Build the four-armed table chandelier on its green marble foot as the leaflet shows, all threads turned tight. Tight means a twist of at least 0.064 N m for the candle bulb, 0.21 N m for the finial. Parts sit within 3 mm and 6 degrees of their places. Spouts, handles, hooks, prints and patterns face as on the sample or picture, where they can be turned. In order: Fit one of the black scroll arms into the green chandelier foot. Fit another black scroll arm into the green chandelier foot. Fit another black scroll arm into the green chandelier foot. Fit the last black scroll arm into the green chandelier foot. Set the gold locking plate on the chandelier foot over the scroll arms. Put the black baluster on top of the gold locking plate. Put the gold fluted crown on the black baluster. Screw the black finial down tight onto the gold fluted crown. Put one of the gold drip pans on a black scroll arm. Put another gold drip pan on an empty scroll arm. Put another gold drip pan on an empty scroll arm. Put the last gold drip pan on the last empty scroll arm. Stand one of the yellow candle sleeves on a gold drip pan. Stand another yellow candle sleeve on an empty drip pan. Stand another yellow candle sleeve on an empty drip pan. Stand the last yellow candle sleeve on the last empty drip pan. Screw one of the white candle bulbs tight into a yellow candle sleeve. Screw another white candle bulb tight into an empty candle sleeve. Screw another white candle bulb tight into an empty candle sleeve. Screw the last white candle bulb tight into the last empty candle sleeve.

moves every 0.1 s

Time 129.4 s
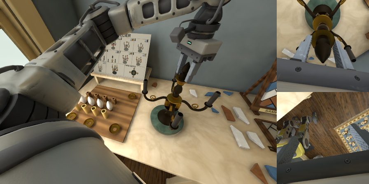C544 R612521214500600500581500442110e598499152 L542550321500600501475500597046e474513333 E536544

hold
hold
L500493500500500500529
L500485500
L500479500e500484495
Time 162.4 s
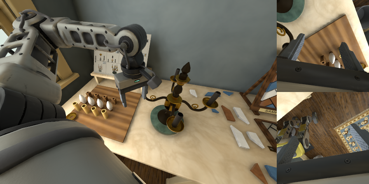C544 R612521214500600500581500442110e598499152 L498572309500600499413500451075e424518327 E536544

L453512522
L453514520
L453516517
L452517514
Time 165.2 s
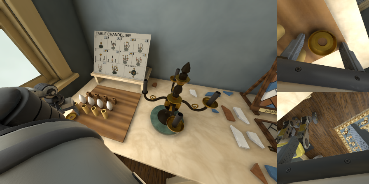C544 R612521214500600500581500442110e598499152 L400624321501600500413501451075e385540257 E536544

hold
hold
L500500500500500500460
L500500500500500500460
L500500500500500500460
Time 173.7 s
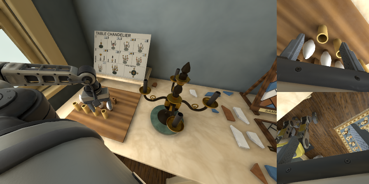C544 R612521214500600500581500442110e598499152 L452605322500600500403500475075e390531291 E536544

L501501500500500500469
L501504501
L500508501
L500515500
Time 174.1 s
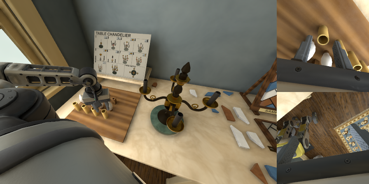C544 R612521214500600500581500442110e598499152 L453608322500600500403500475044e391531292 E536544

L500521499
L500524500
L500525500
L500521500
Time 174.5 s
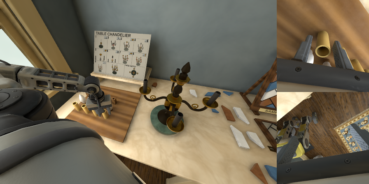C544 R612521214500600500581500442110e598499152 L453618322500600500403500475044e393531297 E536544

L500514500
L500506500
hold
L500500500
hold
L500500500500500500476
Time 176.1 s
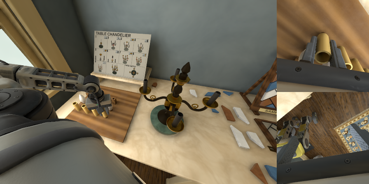C544 R612521214500600500581500442110e598499152 L453616322500600500403500475026e392531296 E536544

L513475498
L524469497
L533466495
L538465493
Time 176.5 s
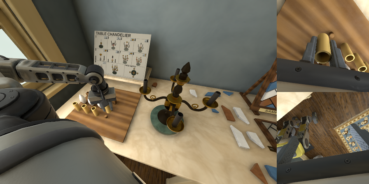C544 R612521214500600500581500442110e598499152 L463602321500600501403500475026e395531301 E536544

L540465493
L541466493
Re500500500 L541467493499500499500e536495537
L542468493e541491535
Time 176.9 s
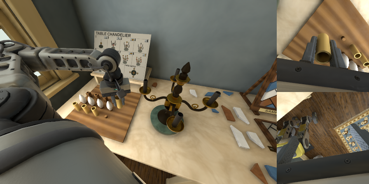C544 R612521214500600500581500442110e598499152 L481586318500600500403500475026e408532317 E536544

L542468493e545486532
L542468493
L542468493
L542469492
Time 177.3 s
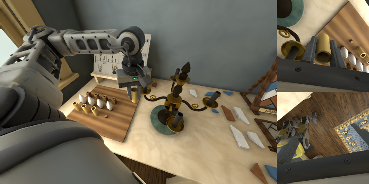C544 R612521214500600500581500442110e598499152 L499572315500600500403500475026e429525330 E536544

L543469492
L543469492
L542469492
L542469492
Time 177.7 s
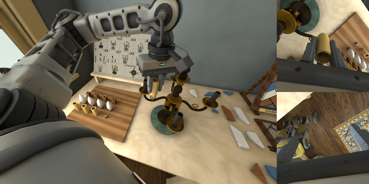C544 R612521214500600500581500442110e598499152 L518558312500600500403500475026e451517335 E536544

L543470492e546478495
L545473493e546479491
L547476494e546483488
L550483497e546488486
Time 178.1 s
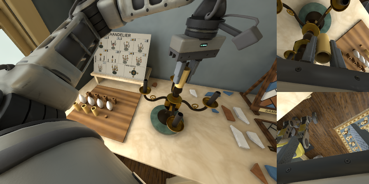C544 R612521214500600500581500442110e598499152 L538545309500600500403500475026e472508331 E536544

L551489500e544486482
L552495503e543486478
L553500504e544493476
L552507505
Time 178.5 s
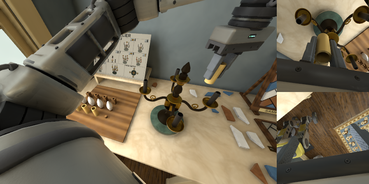C544 R612521214500600500581500442110e598499152 L562543310500600499403500475026e492503322 E536544

L546513506
L531517505
L515516503
L505510502
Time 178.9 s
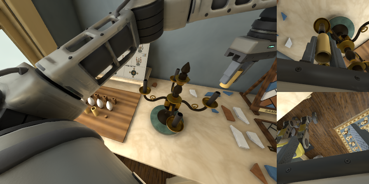C544 R612521214500600500581500442110e598499152 L576549311500600500403500475026e505507315 E536544

hold
hold
hold
L499507501
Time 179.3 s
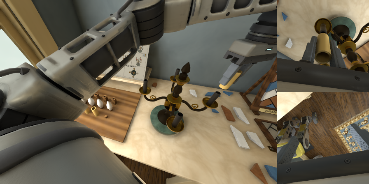C544 R612521214500600500581500442110e598499152 L576550312501600500403501475026e505507315 E536544

L499513501501500501500
L500516500
L501517499
L500515500
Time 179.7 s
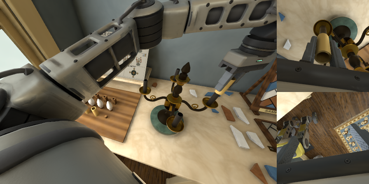C544 R612521214500600500581500442110e598499152 L576557312500600501403500475026e505510317 E536544

L500513501
L500518500
L500525500
L500527500
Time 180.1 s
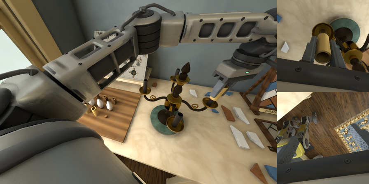C544 R612521214500600500581500442110e598499152 L576566312500600501403500475026e505515318 E536544

L500525500
L500519500
L500512500
hold
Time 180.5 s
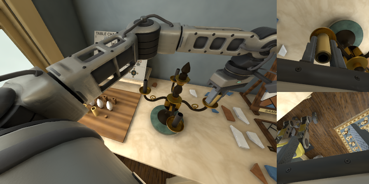C544 R612521214500600500581500442110e598499152 L576573312500600501403500475026e505519320 E536544

L500501500
hold
hold
L500500500500500500518
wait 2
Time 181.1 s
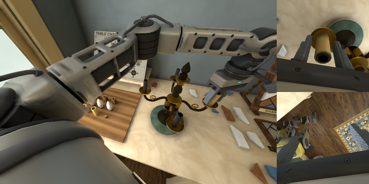C544 R612521214500600500581500442110e598499152 L576573312500600501403500475044e505519320 E536544

hold
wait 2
L500495500
L500490500
L500486500
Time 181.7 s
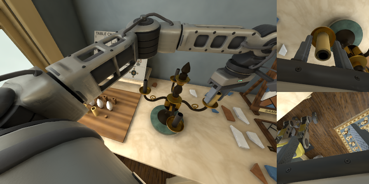C544 R612521214500600500581500442110e598499152 L576571312500600501403500475044e504518319 E536544

L500485500
L500485500
L499485500
L495482499
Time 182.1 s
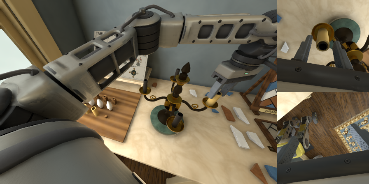C544 R612521214500600500581500442110e598499152 L576565312500600501403500475044e504515319 E536544

L488478498
L475477496
L462480494
L453484493
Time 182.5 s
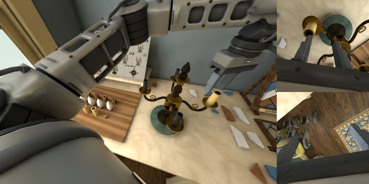C544 R612521214500600500581500442110e598499152 L565555310500600501403500475044e495509323 E536544

L449488493
L448493495500500501500e457492515
L447497497
L447501499
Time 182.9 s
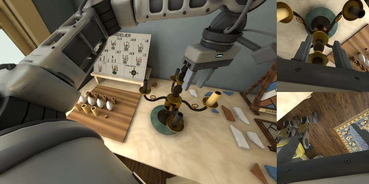C544 R612521214500600500581500442110e598499152 L543551307500600502403500475044e475506330 E536544

L447505501
L448510505
L449514508
L450518510
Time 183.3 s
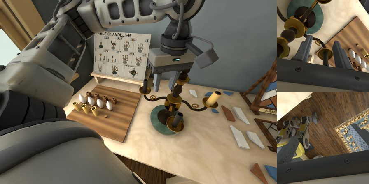C544 R612521214500600500581500442110e598499152 L520555309500600501403500475044e453511333 E536544

L452521512e446516496
L454523513
L454523512
L454524512
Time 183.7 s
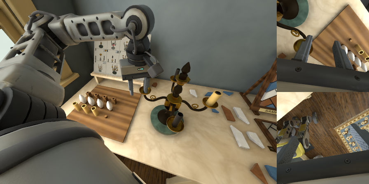C544 R612521214500600500581500442110e598499152 L499565314500600501403500475044e429519329 E536544

L455525512
L455525512
L455524511
L455524510
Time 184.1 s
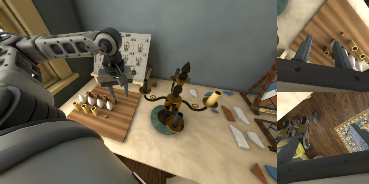C544 R612521214500600500581500442110e598499152 L481575318500600501403500475044e407529316 E536544

L455525510
L455526510
L455526510e473511453
L455526510
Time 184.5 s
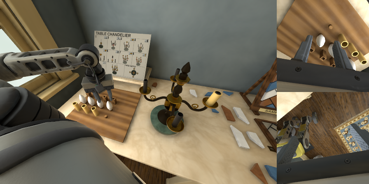C544 R612521214500600500581500442110e598499152 L461586322500600501403500475044e392534295 E536544

L457527509500500500500
L459529508
L463529507
L474524505
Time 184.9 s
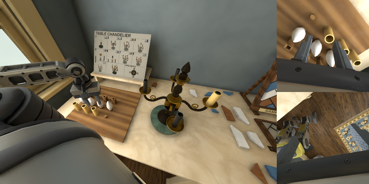C544 R612521214500600500581500442110e598499152 L442599326500600500403500475044e386535279 E536544

L486517503e498503492
L495508501e500503498
L499502501
hold
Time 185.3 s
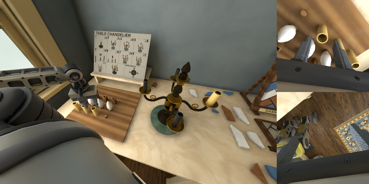C544 R612521214500600500581500442110e598499152 L436605327500600501403500475044e386535277 E536544

hold
L500506500
L500512499
L501519499
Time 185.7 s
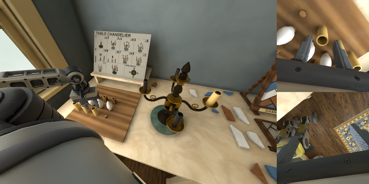C544 R612521214500600500581500442110e598499152 L436609327500600501403500475044e386535278 E536544

L501525500
L500525500
L500521500e503503508
L500515500
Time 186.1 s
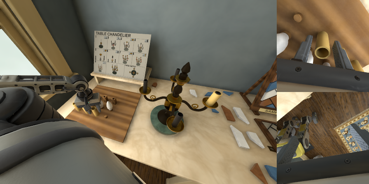C544 R612521214500600500581500442110e598499152 L437619327500600500403500475044e387535282 E536544

L500510500
L500506500499500500500
hold
hold
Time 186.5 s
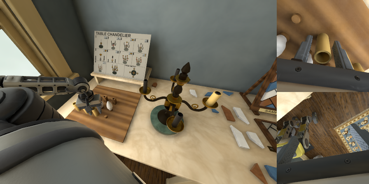C544 R612521214500600500581500442110e598499152 L437621327500600500403500475044e388535284 E536544

hold
L500499500500500500477
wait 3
L500500500500500500494
hold
hold
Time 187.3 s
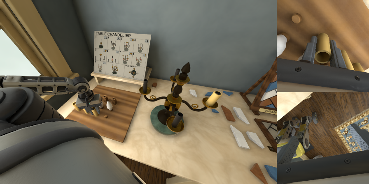C544 R612521214500600500581500442110e598499152 L437621327500600500403500475026e388535284 E536544

L500495500
L500489500
L500486500
L501484500
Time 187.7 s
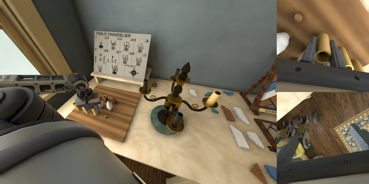C544 R612521214500600500581500442110e598499152 L437617327500600500403500475026e387535282 E536544

L505478501
L511471502e500503500
L523466505e504504513
L533464508e509502527
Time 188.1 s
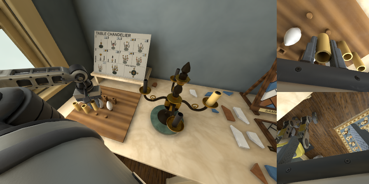C544 R612521214500600500581500442110e598499152 L442604328500600500403500475026e387535283 E536544

L539465509500500500500
L542467509
L544468509
L545469510
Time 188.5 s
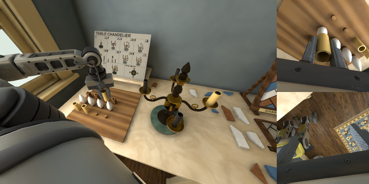C544 R612521214500600500581500442110e598499152 L460589332500600500403500475026e395534301 E536544

L545470510
L545470510
L544469510
L544469510
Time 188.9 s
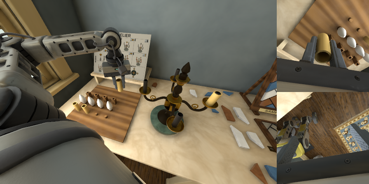C544 R612521214500600500581500442110e598499152 L480576337499600500403500475026e411528319 E536544

L543469509
L543468509e540479521
L543467509
L543468509
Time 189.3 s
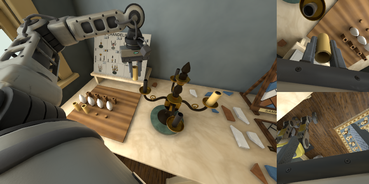C544 R612521214500600500581500442110e598499152 L499561342499600500403499475026e430519330 E536544

L545470510
L546472511
L548476511
L549480511
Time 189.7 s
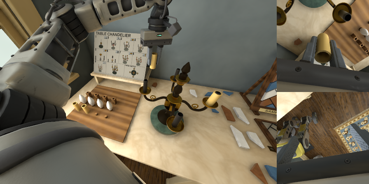C544 R612521214500600500581500442110e598499152 L520549346499600500403499475026e452512334 E536544

L551485512
L552490513
L551499513
L547507512
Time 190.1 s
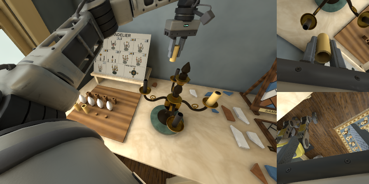C544 R612521214500600500581500442110e598499152 L543544352499600499403499475026e477508331 E536544

L532513509
L515516505
L504511503
hold
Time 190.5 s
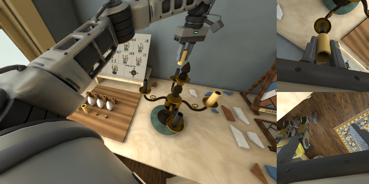C544 R612521214500600500581500442110e598499152 L552549354500600500403500475026e487511328 E536544

hold
hold
L500507500
L500514500499500500500
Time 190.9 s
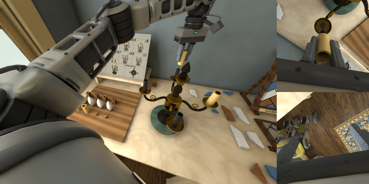C544 R612521214500600500581500442110e598499152 L552550354500600500403500475026e486511328 E536544

L500517501
L500516501
L500514500
L500513500
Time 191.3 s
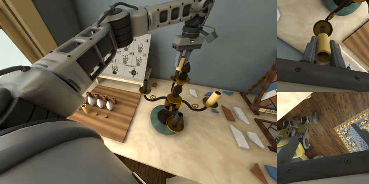C544 R612521214500600500581500442110e598499152 L552557354500600499403500475026e485515330 E536544

L500518500e496504502
L500525500
L500527500
L500526500
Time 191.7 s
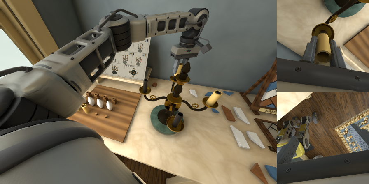C544 R612521214500600500581500442110e598499152 L552566354500600499403500475026e484518331 E536544

L500519500
L500512500
L500505500
hold
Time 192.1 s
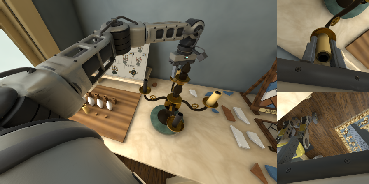C544 R612521214500600500581500442110e598499152 L552573355500600499403500475026e484521332 E536544

hold
L500500500500500500518
hold
hold
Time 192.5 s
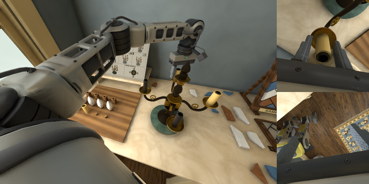C544 R612521214500600500581500442110e598499152 L552573355500600499403500475044e484521332 E536544

hold
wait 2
L500495500
L500490500
L500486500
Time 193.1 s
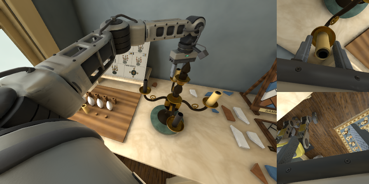C544 R612521214500600500581500442110e598499152 L552570354500600499403500475044e484520331 E536544

L500485500
L500485500
L499485500
L496481499
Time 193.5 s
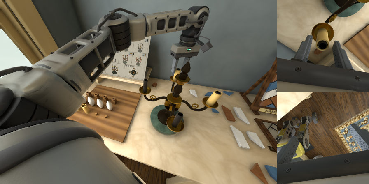C544 R612521214500600500581500442110e598499152 L551563354500600499403500475044e484517331 E536544

L489478498
L474481497
L460486495500499500500
L451494494500498500500
